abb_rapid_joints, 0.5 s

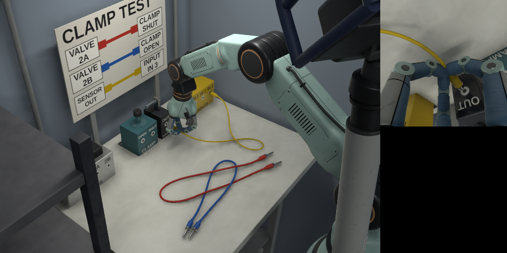R joints 6 46 71 2 51 -38, 617 -63 48, 6 1 -100, 86 51 6, 0, tips 0 0 131, 9 6 131, -9 5 131. Torso joints 274. Base. Camera -191 727 954, 55 -57 -62, -72 -70 0
MoveAbsJ [6.0,46.3,71.0,2.0,51.1,-37.7], vmax, fine, tool0;
g_MoveTo 0.0;
Set_thumb [0.0,-0.2,131.1];
Set_index [8.7,5.9,130.9];
Set_middle [-8.7,5.2,130.6];
Set_torso [273.6];
Set_base [0.0,0.0,0.0];

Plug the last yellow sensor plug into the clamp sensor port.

MoveAbsJ [6.0,47.5,68.9,2.7,50.7,-36.2], vmax, fine, tool0;
g_MoveTo 1.8;
Set_thumb [0.0,11.7,121.2];
Set_index [-7.2,-4.1,118.0];
Set_middle [6.3,-3.8,117.6];
Set_base [0.1,0.0,0.0];
